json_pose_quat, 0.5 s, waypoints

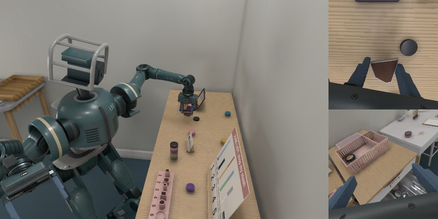R 376 -398 273, 88 -7 -46, -8 -100 0, 110. L 197 572 65, 0 0 -100, 95 32 0, 50. Base. Camera 908 -534 831, -55 67 -50, 78 63 -1
{"right": {"position": [0.376, -0.398, 0.273], "rotation": [0.020, 0.854, -0.037, 0.518], "gripper": 0.110}, "left": {"position": [0.197, 0.572, 0.065], "rotation": [0.001, -0.581, -0.814, 0.000], "gripper": 0.050}, "base": [0.000, 0.000, 0.000]}

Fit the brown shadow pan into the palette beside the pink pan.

{"left": {"position": [0.161, 0.633, 0.067], "rotation": [0.003, -0.278, -0.961, -0.001], "gripper": 0.047}}
